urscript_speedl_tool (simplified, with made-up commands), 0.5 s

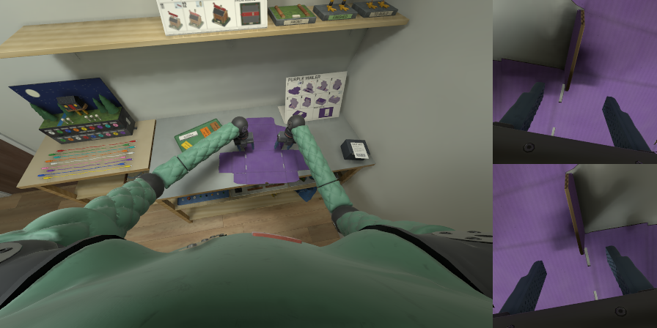R 222 830 613, -17 99 0, 98 17 4, 74. L 0 831 605, 17 99 1, 98 -17 5, 72. Base. Camera 888, 0 86 51, 100 0 0

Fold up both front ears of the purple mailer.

right: speedl(in_tool([-0.221, 0.076, 0.013, -0.24, 0.00, 0.00]), a=5)
right: rq_move(75)
left: speedl(in_tool([-0.221, -0.078, 0.013, 0.22, 0.01, 0.00]), a=5)
left: rq_move(70)
set_base([0.000, 0.000, 0.000])
